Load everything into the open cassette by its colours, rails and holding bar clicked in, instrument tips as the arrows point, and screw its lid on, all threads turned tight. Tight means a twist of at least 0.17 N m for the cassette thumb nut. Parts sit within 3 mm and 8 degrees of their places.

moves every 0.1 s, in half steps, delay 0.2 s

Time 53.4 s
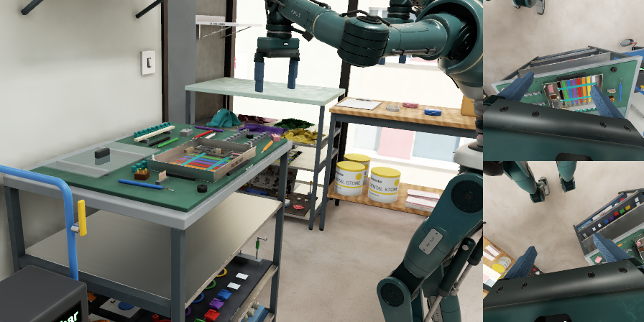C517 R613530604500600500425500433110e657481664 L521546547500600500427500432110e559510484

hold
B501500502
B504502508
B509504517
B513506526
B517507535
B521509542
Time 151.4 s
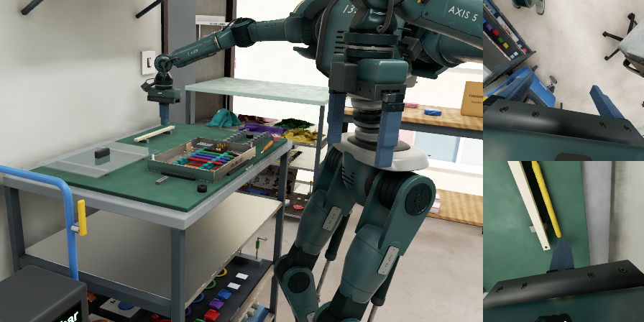C517 R432594653500600500408500540000e501513656 L541546405499600500535500406110e613510416

R478492431
R481500433
R487500452e483492481
R495500477
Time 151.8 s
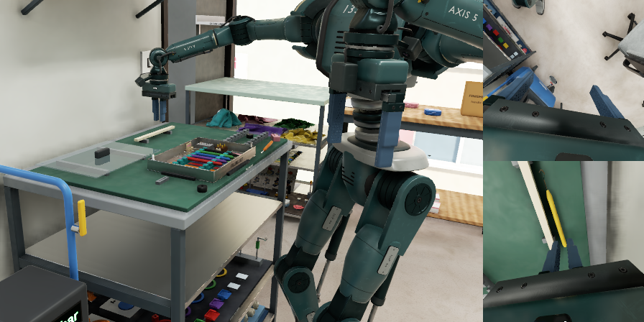C517 R427591640500600500408500540015e497512653 L541546405499600500535500406110e613510416

R498500492
hold
hold
hold
R500514502500496500500
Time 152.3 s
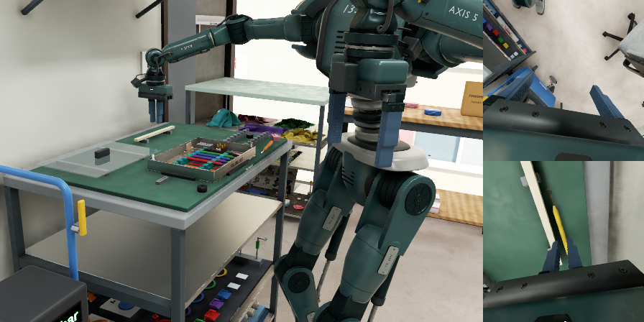C517 R427591638500600500408500540015e496511651 L541546405499600500535500406110e613510416

R501530504498492500500
R500536502498492500500
R500534502
R500530500
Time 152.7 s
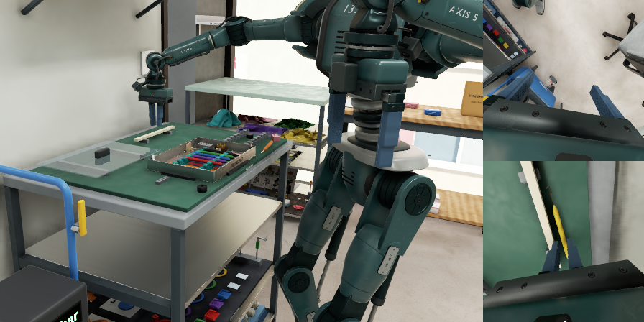C517 R427596639500600499407501536015e495513650 L541546405499600500535500406110e613510416

R500524500
R500514500
hold
R500500500
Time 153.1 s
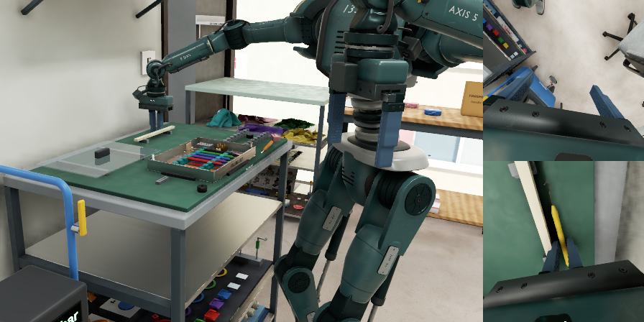C517 R427601639500600499407500536015e494515649 L541546405499600500535500406110e613510416

R500500500500498500485
hold
hold
hold
hold
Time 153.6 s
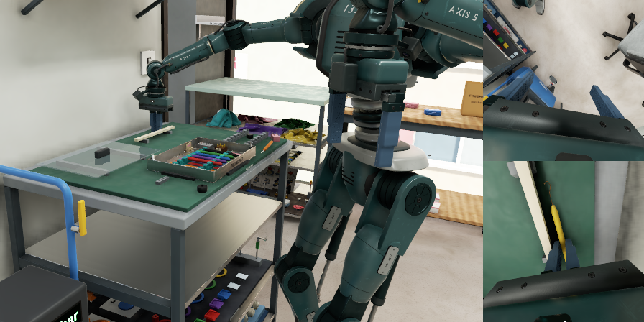C517 R427601639500600499406500535008e494515649 L541546405499600500535500406110e613510416

hold
R500484500
R500464500
R500442498
R504430491500504500500
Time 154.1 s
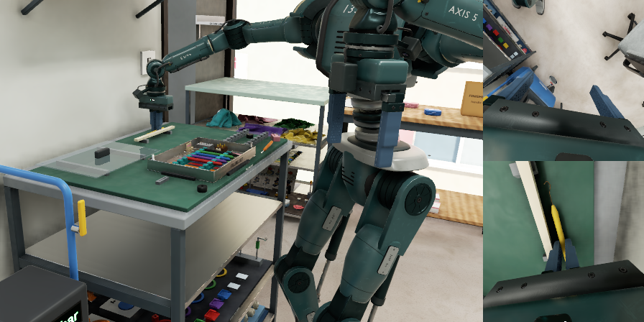C517 R427596639500600499406500535008e495514650 L541546405499600500535500406110e613510416

R514444470500514500500
R527470445500526500500
R539490417500540500500
R547496399500550500500
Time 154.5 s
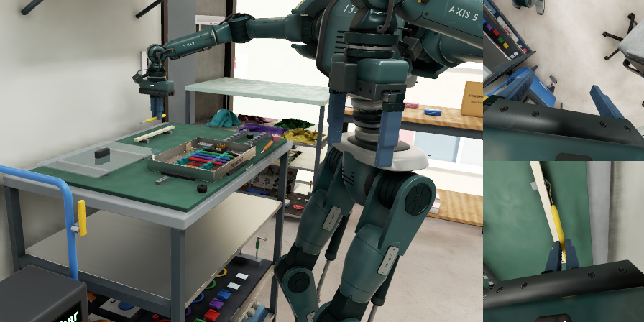C517 R430587632499600499410500545008e498510654 L541546405499600500535500406110e613510416

R553500390500554498500
R555500387500554498500e484494485
R553500390500556498500e479492478
R553500390500556500500e473496469
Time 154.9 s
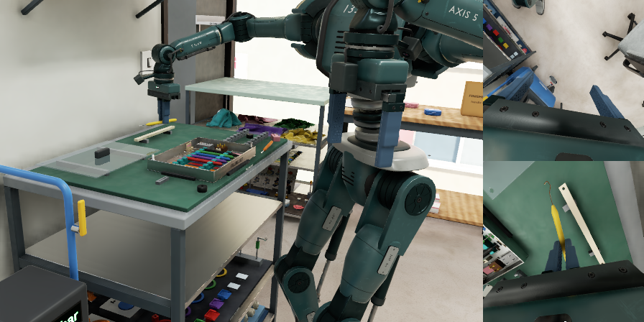C517 R441586609500600500433500575008e497509653 L541546405499600500535500406110e613510416

R553502390500556500500
R553500388500556500500
R553500388498556498500
R553500390498554500500
